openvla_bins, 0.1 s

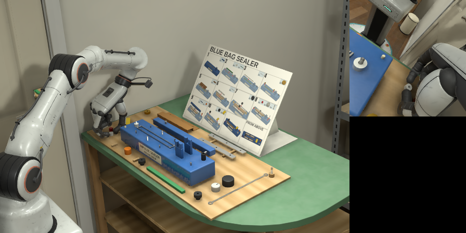R -236 71 2045, 3 91 42, -79 28 -54, 7, tips 24 46 154, 25 86 156, 9 62 97, -14 57 86, -31 57 78. Base. Camera 960, -5 -90 -44

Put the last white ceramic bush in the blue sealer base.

128 128 128 128 128 128 21 128 128 128 128 129 128 128 128 128 128 128 128 128 128 128 128 128 128
